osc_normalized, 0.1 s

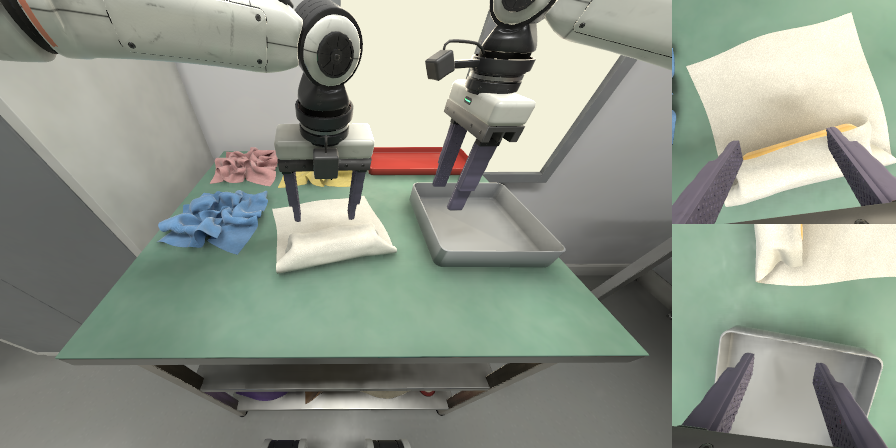R 499 -208 118, -1 0 -100, 100 3 -1, 64. L 482 22 81, 18 4 -98, 9 -100 -2, 91. Base. Head 0 43. Camera 153 0 356, 73 0 -68, 0 -100 0

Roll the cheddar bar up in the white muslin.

[0.064, 0.026, -0.006, 0.000, -0.002, 0.019, 0.09, 0.024, 0.033, 0.002, 0.013, 0.021, -0.097, -0.33, 0.000, 0.000, 0.000, 0.000, 0.000]
